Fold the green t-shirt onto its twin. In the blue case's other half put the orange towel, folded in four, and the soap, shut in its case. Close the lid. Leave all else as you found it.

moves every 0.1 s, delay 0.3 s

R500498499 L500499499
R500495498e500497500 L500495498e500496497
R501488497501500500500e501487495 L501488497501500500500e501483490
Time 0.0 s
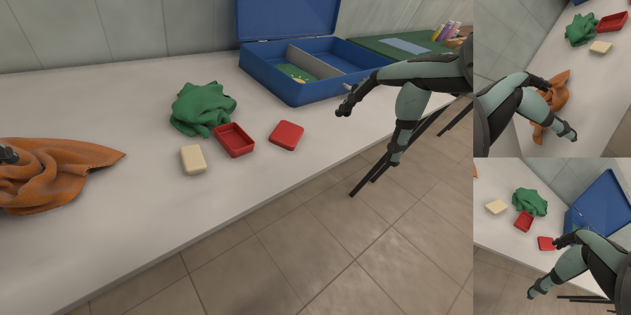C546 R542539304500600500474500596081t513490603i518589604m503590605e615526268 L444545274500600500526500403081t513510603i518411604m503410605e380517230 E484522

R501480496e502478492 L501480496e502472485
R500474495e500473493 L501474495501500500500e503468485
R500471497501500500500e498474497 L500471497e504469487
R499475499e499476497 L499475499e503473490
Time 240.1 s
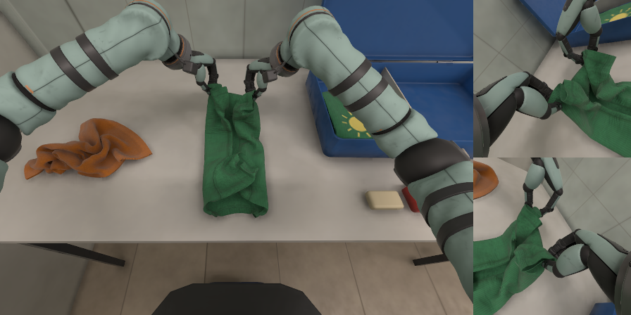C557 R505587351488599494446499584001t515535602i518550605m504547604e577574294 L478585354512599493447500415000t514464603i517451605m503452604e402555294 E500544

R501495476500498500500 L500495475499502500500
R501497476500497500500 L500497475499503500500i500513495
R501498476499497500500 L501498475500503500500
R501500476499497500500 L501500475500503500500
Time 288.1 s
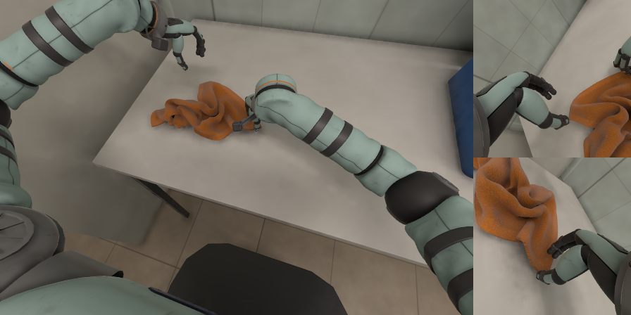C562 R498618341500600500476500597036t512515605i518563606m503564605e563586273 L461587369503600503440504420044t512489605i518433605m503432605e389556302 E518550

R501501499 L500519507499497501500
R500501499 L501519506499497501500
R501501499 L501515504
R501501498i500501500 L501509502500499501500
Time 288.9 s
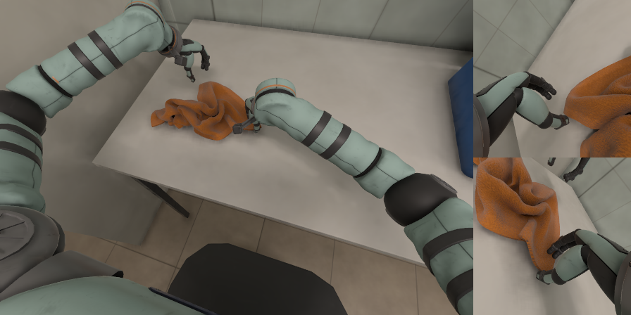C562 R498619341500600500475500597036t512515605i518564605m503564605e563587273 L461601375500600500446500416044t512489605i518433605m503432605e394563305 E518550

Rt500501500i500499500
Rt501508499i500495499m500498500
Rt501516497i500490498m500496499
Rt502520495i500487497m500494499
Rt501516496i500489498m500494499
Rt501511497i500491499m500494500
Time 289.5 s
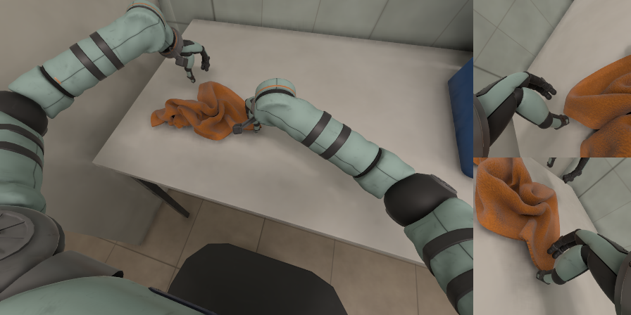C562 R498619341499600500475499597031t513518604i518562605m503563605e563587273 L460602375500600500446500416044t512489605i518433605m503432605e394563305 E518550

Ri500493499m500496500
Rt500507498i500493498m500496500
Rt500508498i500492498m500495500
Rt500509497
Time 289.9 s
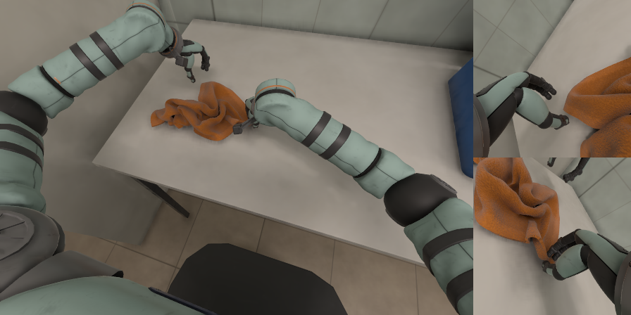C562 R499619341500600500475500597008t514533601i518552604m503556604e563587273 L460602375500600500446500416044t512489605i518433605m503432605e394563305 E518550

Ri499492498
Rt501510496i499491497m500495499
Rt501511496i499491497
hold
Ri500491497
Ri500490497m500495499
Rt502512496
hold
Ri499490497
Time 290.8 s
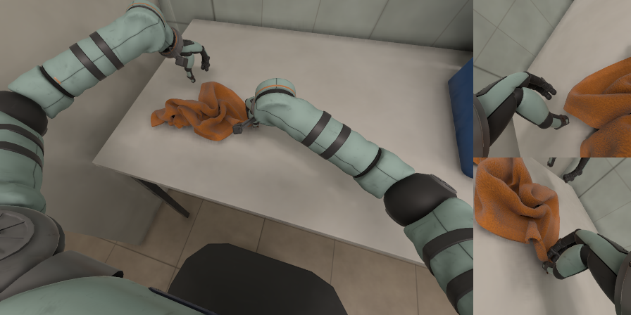C562 R498619341500600500475500597005t512533602i518550604m503552604e563587273 L460602375500600500446500416044t512489605i518433605m503432605e394563305 E518550

Rt502513495m501495498
hold
Ri499489496 L501498499500503500500t501499500i500501500m500501500
L500498498500508500500
L500499498501512500500
L500500498501514500500
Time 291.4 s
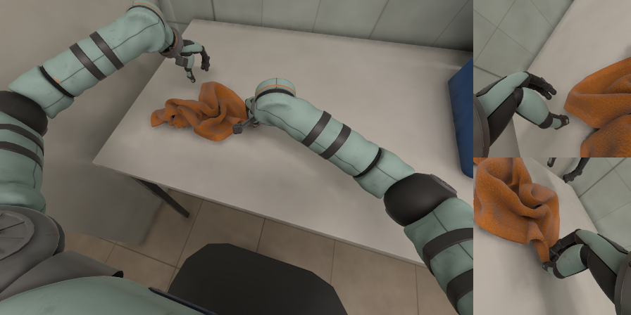C562 R498619341500600500475500597004t512533603i518549605m504550604e563587273 L460602375500600500445500417044t512489605i518433605m503432605e394563305 E518550

L500500497500516500500
L500500497499518500500
L500501498500519500500
L500502498500518500500
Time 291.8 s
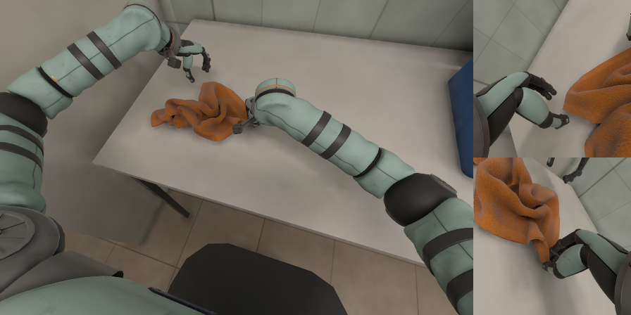C562 R498619341500600500475500597004t512533603i517549605m504550604e563587273 L460602374500600501431500428042t513488605i518433605m503433605e394564305 E518550

L500502497500517500500
L500502498500517500500
L500502498500515500500
L500503498500513500500
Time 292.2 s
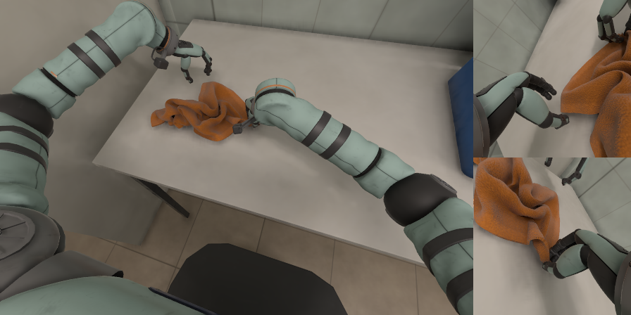C562 R498619341500600500475500597004t512533603i517549605m504550604e563587273 L460603374500600500413500450042t513488605i518433605m503433605e396566306 E518550

L500503498500510500500
L500503499500506500500
L501504499500504501500
L501506499
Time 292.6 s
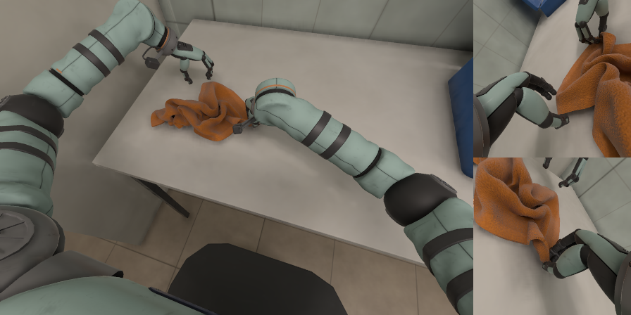C562 R498619341500600500475500597004t512533603i517549605m504550604e563587273 L460605373500600500404500470042t513488605i518433605m503433605e399568307 E518550

L500508499
L500511499
L501512499
L501512498
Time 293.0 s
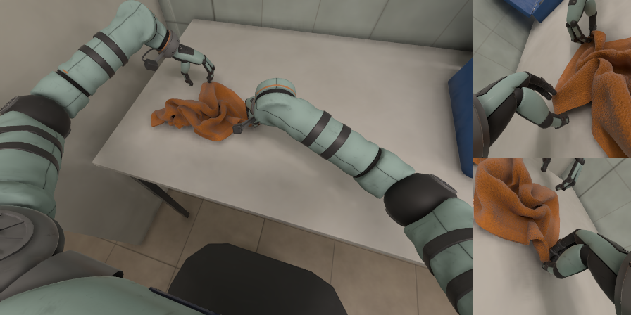C562 R498619341500600500475500597004t512533603i517549605m504550604e563587273 L460608373500600500403500475042t513488605i518433605m503433605e400569307 E518550

L500511498
L500510499
L501508499
L501505499
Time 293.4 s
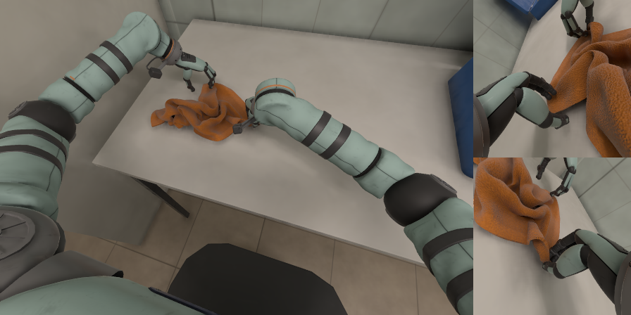C562 R498619341500600500475500597004t512533603i517549605m504550604e563587273 L460614373500600500403500475042t513488605i518433605m503433605e401572306 E518550

L500504499
L500503499
L500503499
L500503499
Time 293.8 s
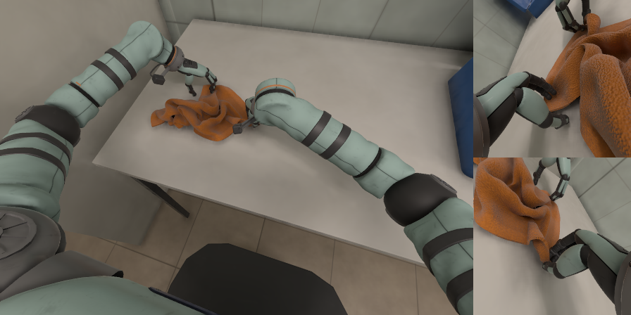C562 R498619341500600500475500597004t512533603i517549605m504550604e563587273 L460618373500600500403500475042t513488605i518433605m503433605e402574306 E518550

L500503499
hold
hold
L500503498500500498500t500498500i500501500
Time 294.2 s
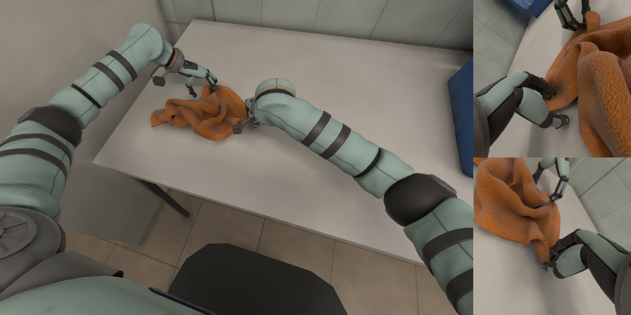C562 R498619342500600500475500597004t512533603i517549605m504550604e563587274 L460619374501600500403501475042t513488605i518434605m503434604e402574306 E518550

L499502498501500496500t500493499i500504499m500501500
L499502499501500497500t500498500i500501500m500500501
Lt500493499i500505499m500502500
Lt500502500i500499500m500502501
hold
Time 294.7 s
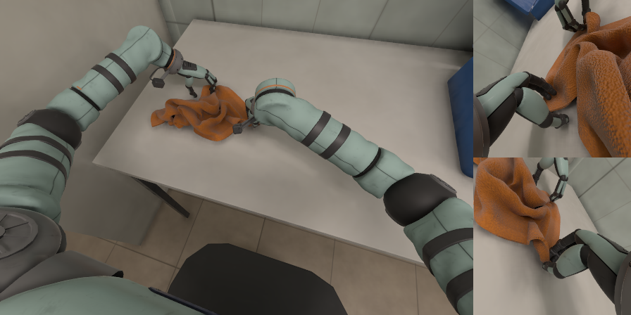C562 R498619341500600500475500597004t512533603i517549605m504550604e563587274 L460619374505600502403505475038t513485604i518436605m503434604e401576305 E518550

Lt500501501i500500501m500501501
Lt500501501i500499501
Lt500495499i500502500
Lt501488498i500507499m500504500
Lt501482496i499511498m500506499
Lt501485496i499511498m500506499
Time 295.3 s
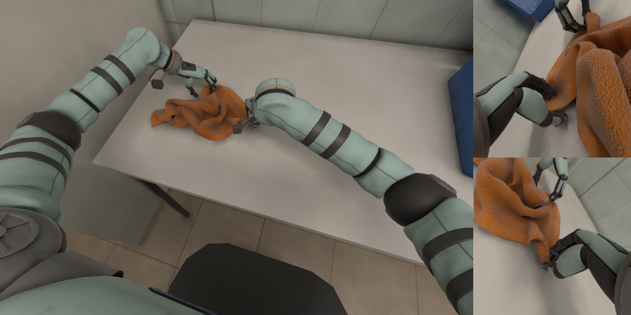C562 R498619342500600500475500597004t512533603i517549605m504550604e563587274 L460619374506600502403506475037t513484605i518436605m503434605e401576305 E518550

Lt500492498i500507499m500505500
Lt500495499i500505499m500505500
Lt500496500i500504500
Lt500494498i500506498m500505500
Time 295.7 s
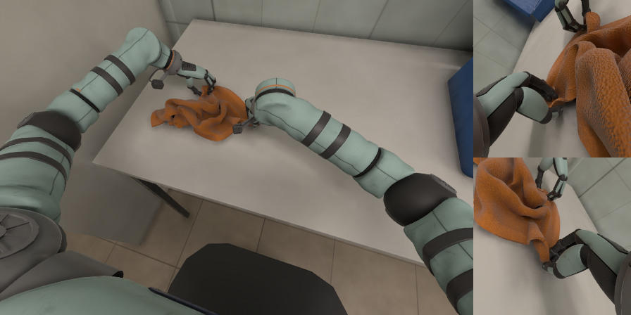C562 R498619341500600500475500597004t512533603i517549605m504550604e563587274 L460619374506600502403506475012t514468601i517446604m503440603e401576305 E518550

Lt501493498i500506498m500505500
Lt501493498i500506498m500505500
hold
Li500506499m500503500
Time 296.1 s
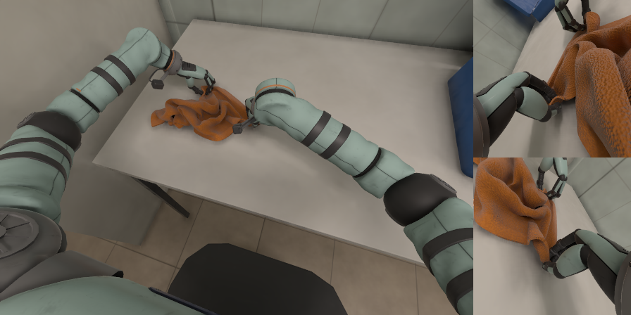C562 R498619341500600500475500597004t512533603i517549605m504550604e563587274 L460619374506600502403506475004t514464600i517450603m503445603e401576305 E518550

Lt501493497i500507498m500503500
Lm500503500
Lt501492497i499507498m500503500
Lm500503500
hold
Lt501491496i500508497m500503500
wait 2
R501500499 L500500499
R501499499 L501499498t501491497
R501497499 L501497498
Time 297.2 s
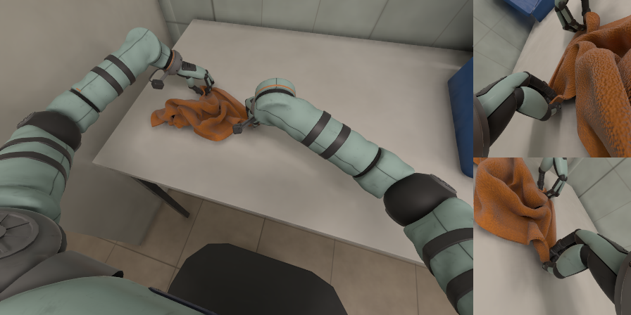C562 R498619341500600500475500597004t512533603i517549605m504550604e563587274 L460619374505600502403506475001t513463601i518451604m503449603e401576305 E518550

R501494499 L501495498m500503500
R501492499t503514495 L501492498t501490496i499509497
R501491498 L502490498
R501490498m500495499 L503490498m501503499
R502489499 L503490497m501503499
